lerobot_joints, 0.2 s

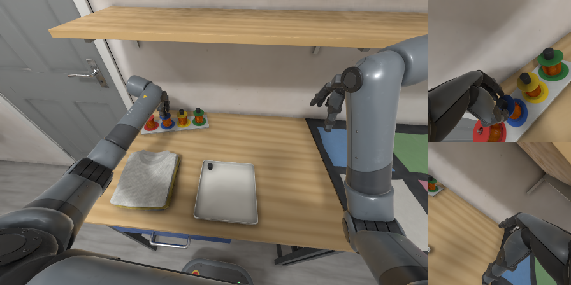R joints 34 25 -1 122 24 -115 23, 556 -252 1092, 0 0 -100, 100 0 0, 96, tips 17 -13 122, 29 106 123, 6 107 125, -18 107 121. L joints 38 35 -16 71 31 -67 19, 728 353 896, 0 0 -100, -100 -8 0, 30, tips 16 -23 123, 26 -70 125, 6 -70 125, -13 -40 66. Torso joints 649. Base. Head 9 49. Camera 128 12 1401, 65 10 -75, 15 -99 0
{"right_j1.pos": 33.9, "right_j2.pos": 25.0, "right_j3.pos": -0.8, "right_j4.pos": 122.2, "right_j5.pos": 23.7, "right_j6.pos": -115.3, "right_j7.pos": 22.7, "right_grip.pos": 100, "right_thumb_x.pos": 16.8, "right_thumb_y.pos": -12.7, "right_thumb_z.pos": 121.9, "right_index_x.pos": 29.1, "right_index_y.pos": 106.0, "right_index_z.pos": 123.5, "right_middle_x.pos": 5.6, "right_middle_y.pos": 107.0, "right_middle_z.pos": 124.6, "right_ring_x.pos": -18.0, "right_ring_y.pos": 106.8, "right_ring_z.pos": 121.1, "left_j1.pos": 38.3, "left_j2.pos": 35.3, "left_j3.pos": -16.1, "left_j4.pos": 71.5, "left_j5.pos": 30.7, "left_j6.pos": -66.6, "left_j7.pos": 18.7, "left_grip.pos": 31, "left_thumb_x.pos": 16.3, "left_thumb_y.pos": -23.1, "left_thumb_z.pos": 123.2, "left_index_x.pos": 25.6, "left_index_y.pos": -69.6, "left_index_z.pos": 124.5, "left_middle_x.pos": 5.6, "left_middle_y.pos": -70.0, "left_middle_z.pos": 124.8, "left_ring_x.pos": -13.1, "left_ring_y.pos": -40.2, "left_ring_z.pos": 65.6, "t1.pos": 648.7, "forward.pos": 0.0, "left.pos": 0.0, "turn_left.pos": 0.0, "pan.pos": 8.6, "tilt.pos": 48.7}

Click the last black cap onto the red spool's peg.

{"right_j1.pos": 33.9, "right_j2.pos": 25.0, "right_j3.pos": -0.8, "right_j4.pos": 122.2, "right_j5.pos": 23.7, "right_j6.pos": -115.3, "right_j7.pos": 22.7, "right_grip.pos": 100, "right_thumb_x.pos": 16.8, "right_thumb_y.pos": -12.7, "right_thumb_z.pos": 121.9, "right_index_x.pos": 29.1, "right_index_y.pos": 105.9, "right_index_z.pos": 123.5, "right_middle_x.pos": 5.6, "right_middle_y.pos": 107.0, "right_middle_z.pos": 124.6, "right_ring_x.pos": -18.0, "right_ring_y.pos": 106.8, "right_ring_z.pos": 121.1, "left_j1.pos": 38.5, "left_j2.pos": 35.5, "left_j3.pos": -15.9, "left_j4.pos": 71.9, "left_j5.pos": 30.8, "left_j6.pos": -67.3, "left_j7.pos": 18.7, "left_grip.pos": 32, "left_thumb_x.pos": 16.4, "left_thumb_y.pos": -22.9, "left_thumb_z.pos": 123.3, "left_index_x.pos": 26.0, "left_index_y.pos": -69.8, "left_index_z.pos": 124.5, "left_middle_x.pos": 5.6, "left_middle_y.pos": -69.8, "left_middle_z.pos": 124.8, "left_ring_x.pos": -13.3, "left_ring_y.pos": -40.3, "left_ring_z.pos": 65.8, "t1.pos": 648.8, "forward.pos": 0.0, "left.pos": 0.0, "turn_left.pos": 0.0, "pan.pos": 8.7, "tilt.pos": 48.7}
